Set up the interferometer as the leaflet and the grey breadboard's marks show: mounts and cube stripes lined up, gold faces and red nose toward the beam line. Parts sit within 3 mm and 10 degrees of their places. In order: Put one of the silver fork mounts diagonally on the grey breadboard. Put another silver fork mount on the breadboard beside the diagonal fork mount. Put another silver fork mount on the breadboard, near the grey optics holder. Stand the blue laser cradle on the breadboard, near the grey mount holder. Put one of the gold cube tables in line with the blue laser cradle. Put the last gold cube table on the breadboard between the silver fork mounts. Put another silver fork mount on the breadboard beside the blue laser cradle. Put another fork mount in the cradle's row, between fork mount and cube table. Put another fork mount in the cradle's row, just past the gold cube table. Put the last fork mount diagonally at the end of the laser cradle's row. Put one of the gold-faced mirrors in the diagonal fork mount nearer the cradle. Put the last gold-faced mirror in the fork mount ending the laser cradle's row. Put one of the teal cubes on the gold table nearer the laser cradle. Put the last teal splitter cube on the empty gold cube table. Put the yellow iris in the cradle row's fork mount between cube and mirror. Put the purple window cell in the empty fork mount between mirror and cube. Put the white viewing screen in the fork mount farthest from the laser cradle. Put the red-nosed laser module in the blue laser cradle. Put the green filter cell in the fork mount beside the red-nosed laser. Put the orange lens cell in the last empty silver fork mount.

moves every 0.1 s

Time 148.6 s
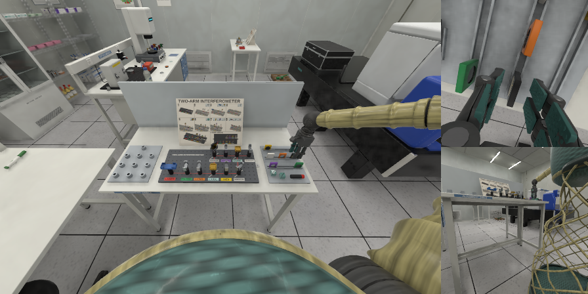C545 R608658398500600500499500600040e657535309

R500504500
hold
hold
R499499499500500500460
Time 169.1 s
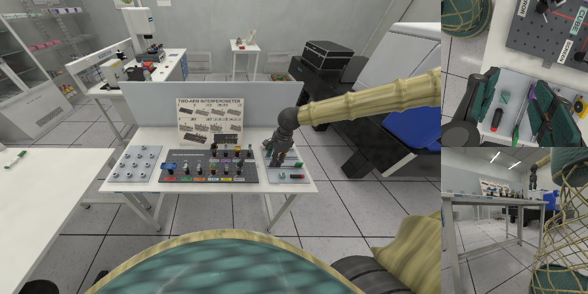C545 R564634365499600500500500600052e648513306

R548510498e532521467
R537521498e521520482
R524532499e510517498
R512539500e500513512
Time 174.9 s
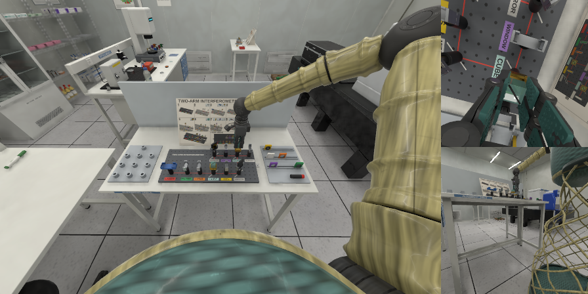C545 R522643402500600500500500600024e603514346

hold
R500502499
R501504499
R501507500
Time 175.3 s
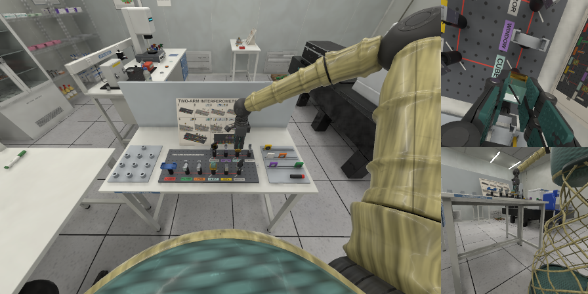C545 R523644402500600500500500600024e602514347

R500508500
R500507499
R499506499
hold
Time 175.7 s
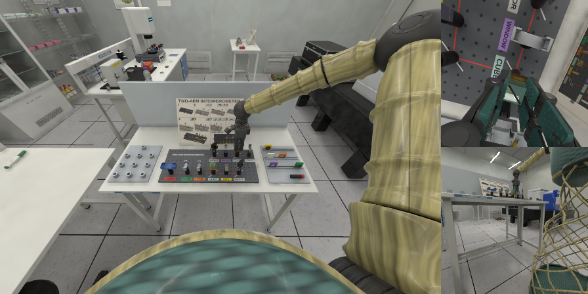C545 R523647402500600500500500600024e602515348

hold
hold
R500501500500500500517
hold
hold
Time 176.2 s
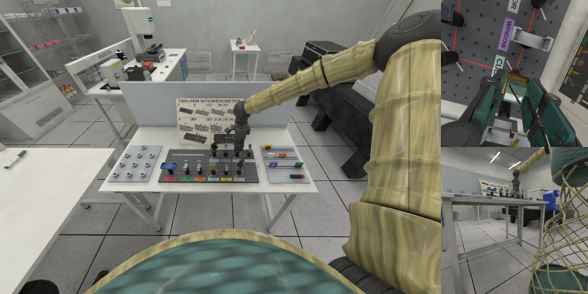C545 R523647402500600500500500600041e601515348

hold
R499496500
R499491500e505498497
R500483500
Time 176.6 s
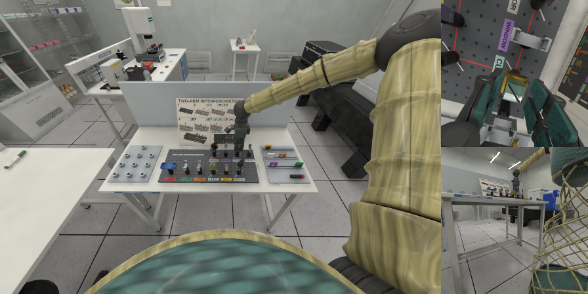C545 R523645402500600500500500600041e602515347

R502474500
R507470501
R515475504
R527487507e524502488
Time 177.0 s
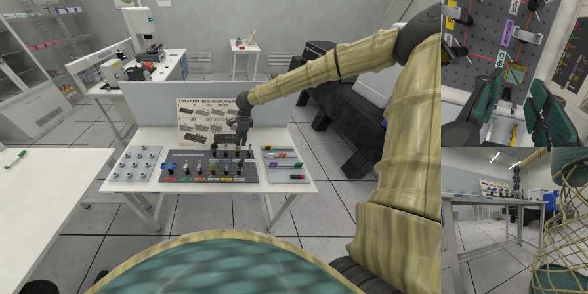C545 R526634403500600500500500600041e607510342

R539499511
R547506513500499500500
R549508513e529513488
R548507513e529515488
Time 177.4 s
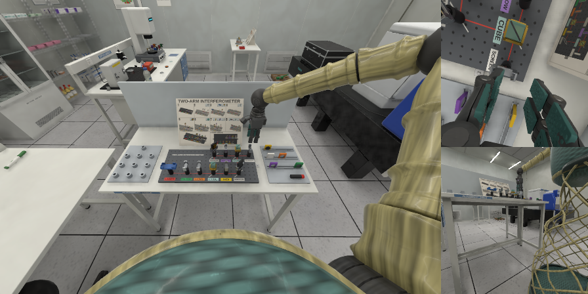C545 R545636408499600500499500600041e619515337

R550508514e528515488
R548510513e524514489
R543514512e519514492
R533520509e513515497
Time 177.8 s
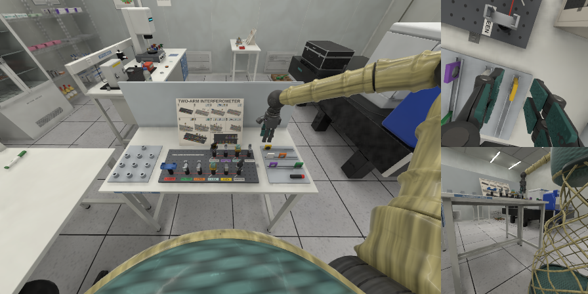C545 R565640414499600500499500600041e630521332

R520526506e506515503
R510526502
R503520501
R500510500
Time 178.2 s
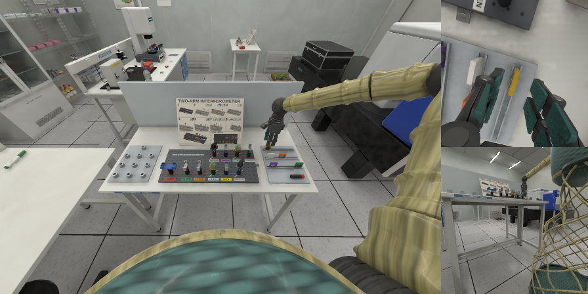C545 R572651416500600500499500600041e631527334

R499503499
R499500499
hold
hold
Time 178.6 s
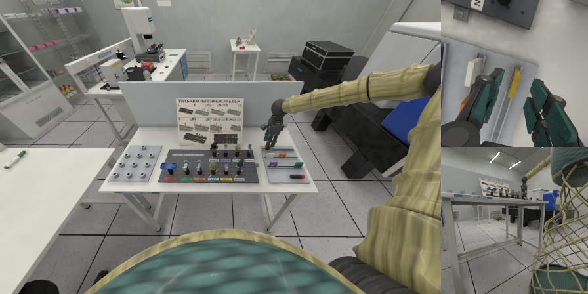C545 R572652416500600500499500600041e631527334

R500503500
R501507499
R501513499
R500517500
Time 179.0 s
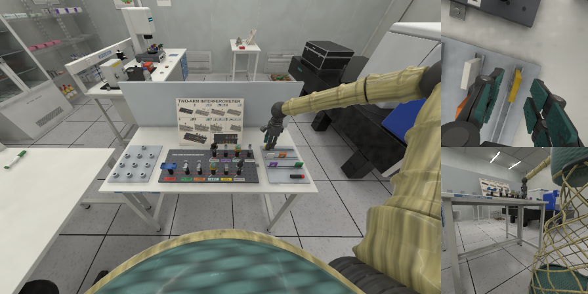C545 R572656416500600500499500600041e631528335

R500515500
R499510500
R499504500
hold
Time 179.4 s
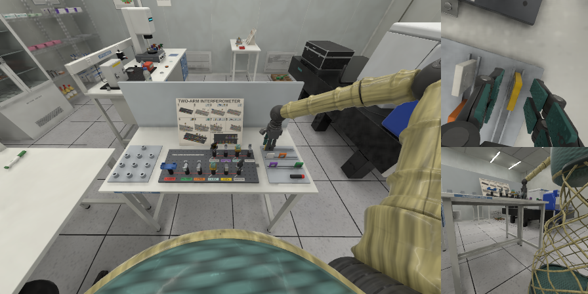C545 R572660416500600500499500600041e630530337

hold
R500499500500500500460
hold
hold
hold
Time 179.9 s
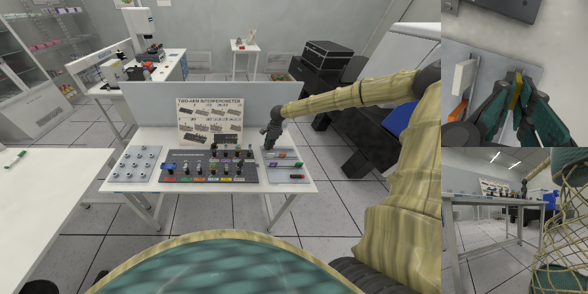C545 R572660416500600500499500600009e630530337

hold
hold
R499496499e503501498
R499491499
R499481500500499500500
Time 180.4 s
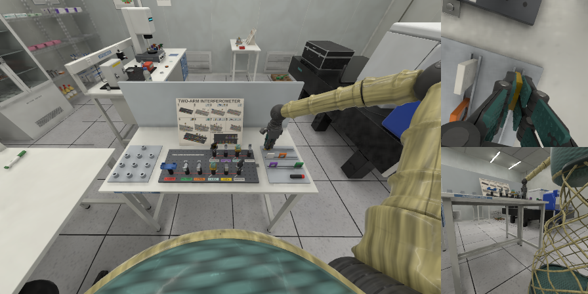C545 R572658415500600500499500600008e631530336

R499470500500497500500
R499464499500493500500e508488487
R500462499500488500500e509490487
R499462498499484500500e507490488
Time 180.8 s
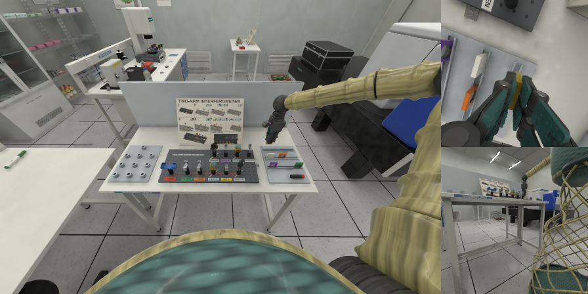C545 R572644416500600501489499599008e634525331

R494461496499482500500e506489488
R486465491500481499500e503489490
R477473484500481499500
R469483480500481500500
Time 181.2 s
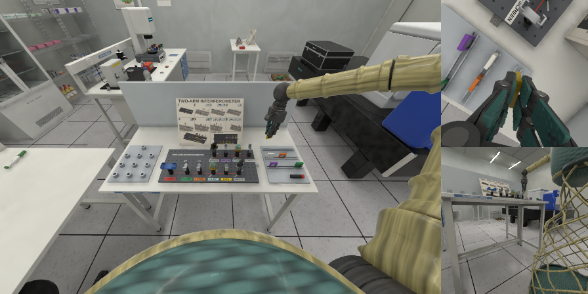C545 R567629412500600501462499592008e635520327

R465491477499481500500
R464496476499481500500e492495505
R464498476500481500500e492497506
R464498476500481500500e491496506
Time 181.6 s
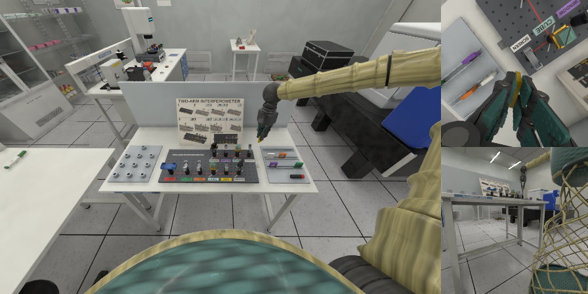C545 R554627403501600500440500580008e632517328

R464497475500481501500
R464497475499481501500
R464496476499481500500
R464497476500481500500e485496510
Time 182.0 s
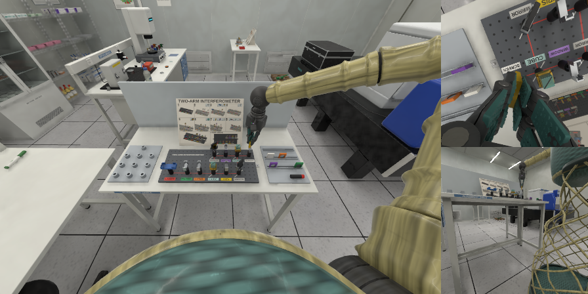C545 R536626391500600500417500556008e626514331

R463497476500481500500e485497510
R465497475499481501500e484496510
R465497475499481501500e482496510
R464498476500481500500e480497512
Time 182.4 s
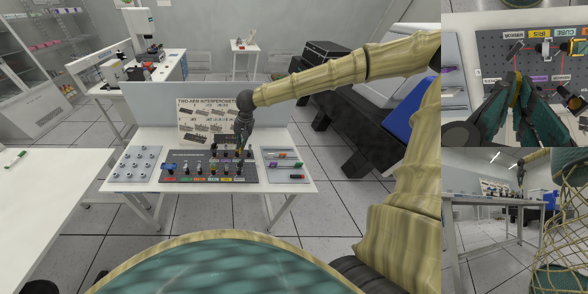C545 R521624380500600500405500530008e618512336

R464498476500481500500
R468502479500483501500
R475510483500485501500
R483517489499489500500
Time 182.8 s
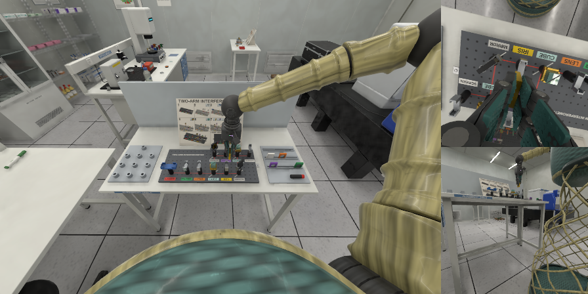C545 R509625372500600501400500507008e609510341

R491521494499495500500
R496519498e495510509
R500515499
R501510499
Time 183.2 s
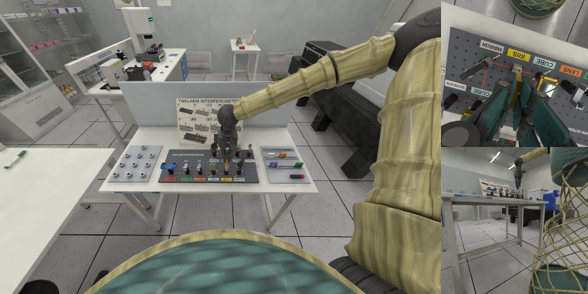C545 R505634370500600500400500500008e605514345

R500506499
R499504500500499500500
hold
R500501500
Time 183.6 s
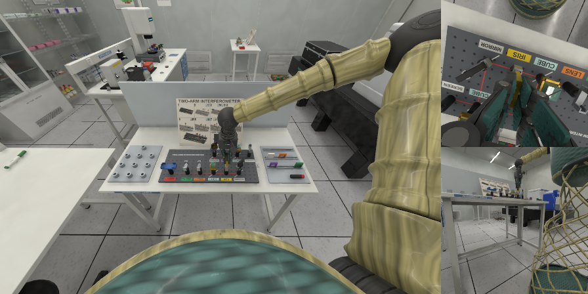C545 R505636370500600500400500499008e605515346

hold
hold
hold
R500498500
R500497500
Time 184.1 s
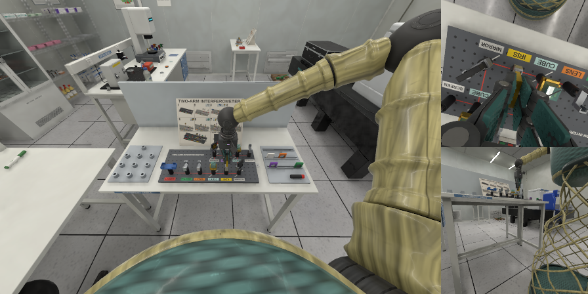C545 R505636370500600500400500499008e605515346

R499500500
R499504500
R500507500
R500508500
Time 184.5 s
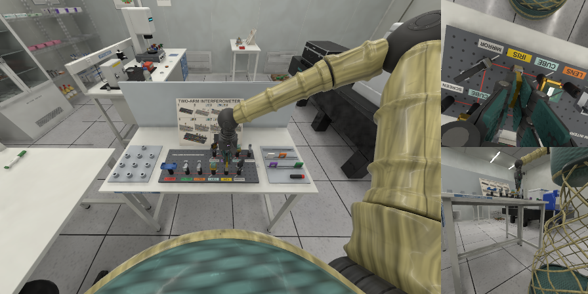C545 R505638370500600500400500499008e604515346

R500509500
R500508500
R499507500
R499506500
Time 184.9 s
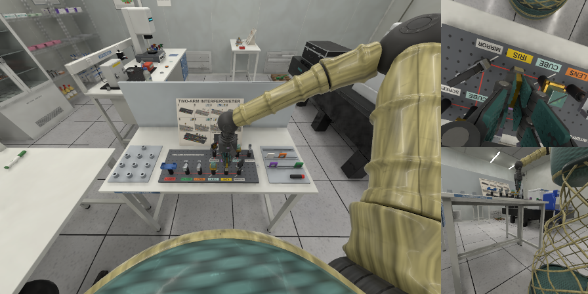C545 R505641370500600500400500499008e603517348

hold
hold
R500501500500500500517
hold
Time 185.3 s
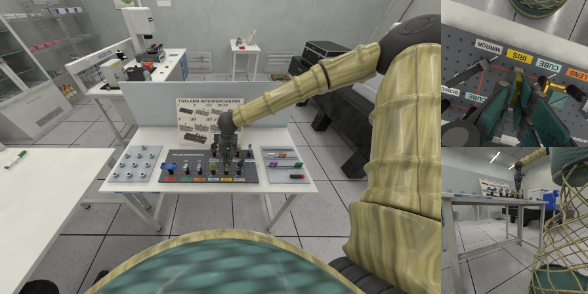C545 R505642370500600499400500499013e603517348

hold
hold
R500499499
R500494499e505501498
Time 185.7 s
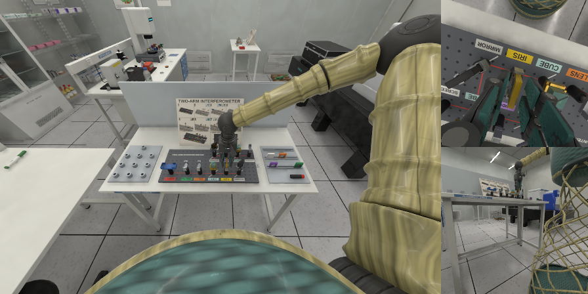C545 R505642370500600500400500499025e603517348

R500488500500500500515
R501479500500501500500
R502473500500503500500
R507474500500507500500
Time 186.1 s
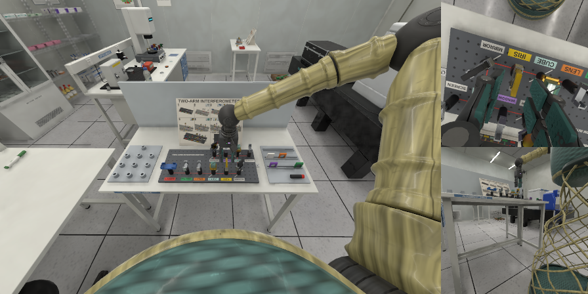C545 R506634370500600500400500501040e606514345

R513480502500512500500
R522489504500515500500e521497486
R529497505500517500500e525501485
R532502505500518500500e525502485
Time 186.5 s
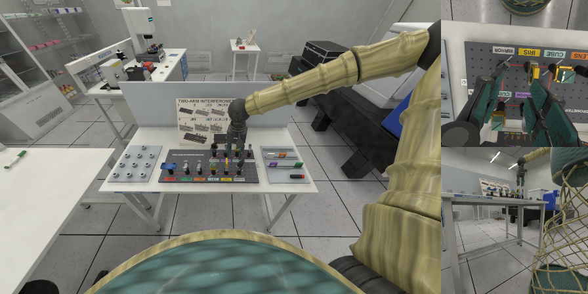C545 R516628371499600500403499526040e614511338

R531502505500519500500e523502485
R530503505500518499500e523501485
R531504504500518499500e521503485
R531503504500518500500e521503484
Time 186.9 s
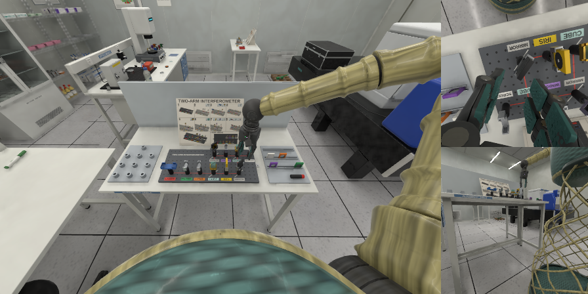C545 R530630374499600500414499551040e625513331

R532503505500518500500e521503484
R531503505500518499500e520504485
R531503505500518499500
R531503505500519499500
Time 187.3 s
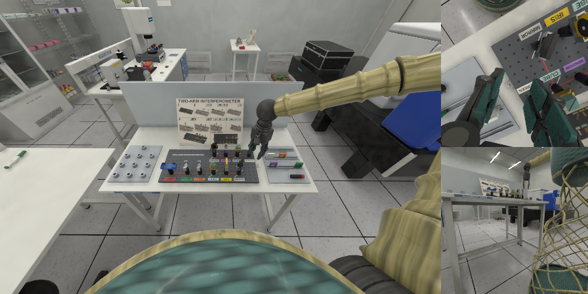C545 R544631376499600500431500573040e634515324

R531503505500518500500
R531503505500518500500e519507483
R531504505500518499500e519508484
R531504505500518499500e517507485
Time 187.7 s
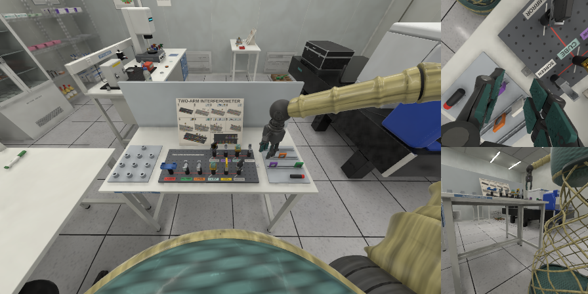C545 R558633378499600500454499589040e643518317

R530504504500518499500e516506485
R529509504500518499500e514508487
R526514504500518499500
R520520504500518500500
